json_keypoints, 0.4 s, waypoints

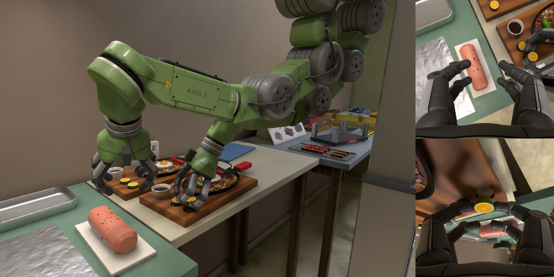R 280 401 48, 23 44 -87, -88 47 0, 26, tips 19 -22 131, 18 20 131, -18 17 130, -18 -16 129. L 285 552 149, 45 -21 -86, -43 -90 0, 49, tips 18 33 147, 18 -33 147, -18 -33 147, -18 33 146. Base. Camera -191 801 365, 67 -70 -23, -72 -69 1
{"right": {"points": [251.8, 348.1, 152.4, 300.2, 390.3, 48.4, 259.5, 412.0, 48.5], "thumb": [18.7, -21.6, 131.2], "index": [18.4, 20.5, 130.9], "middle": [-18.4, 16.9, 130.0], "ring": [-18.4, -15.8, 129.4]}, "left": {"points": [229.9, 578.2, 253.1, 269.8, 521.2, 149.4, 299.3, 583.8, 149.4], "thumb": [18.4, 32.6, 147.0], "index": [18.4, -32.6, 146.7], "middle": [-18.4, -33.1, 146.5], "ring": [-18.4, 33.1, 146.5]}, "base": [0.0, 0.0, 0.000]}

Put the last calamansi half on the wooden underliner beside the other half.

{"right": {"points": [252.1, 348.2, 137.9, 293.5, 394.2, 33.9, 265.9, 408.5, 33.9], "thumb": [18.9, -19.6, 130.8], "index": [18.4, 17.4, 130.0], "middle": [-18.4, 17.5, 130.2], "ring": [-18.4, -16.7, 129.8]}, "left": {"points": [230.1, 578.0, 253.2, 269.8, 521.0, 149.4, 299.4, 583.8, 149.5], "thumb": [18.4, 32.2, 146.9], "index": [18.4, -32.7, 146.6], "middle": [-18.4, -32.8, 146.5], "ring": [-18.4, 33.5, 147.3]}, "base": [0.2, -0.2, 0.000]}
